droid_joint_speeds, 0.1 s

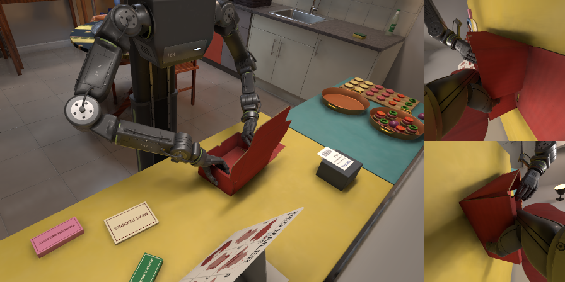R joints 31 47 -67 101 62 -27 -67, 464 -107 28, 57 7 -82, -12 99 0, 14, tips 13 27 104, 18 53 105, 4 54 104, -10 51 102, -23 53 92. L joints 0 40 -40 114 14 -26 -49, 445 115 52, 80 8 -60, -8 100 2, 0, tips 11 -36 102, 18 -46 107, 4 -45 106, -7 -26 95, -23 -40 92. Torso joints 805. Base. Camera 915 -618 718, -56 57 -61, 66 74 8

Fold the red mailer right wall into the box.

[0.01, 0.00, -0.01, 0.00, 0.01, 0.00, -0.01, 1.00, 0.000, 0.000, 0.000, 0.000, 0.000, 0.000, 0.000, 0.000, 0.000, 0.000, 0.000, 0.000, 0.000, 0.000, 0.000, -0.18, -0.09, 0.11, -0.03, -0.29, 0.15, -0.06, 1.00, 0.000, 0.000, 0.000, 0.000, 0.000, 0.000, 0.000, 0.000, 0.000, 0.000, 0.000, 0.000, 0.000, 0.000, 0.000, 0.000, 0.000, 0.000, 0.00]
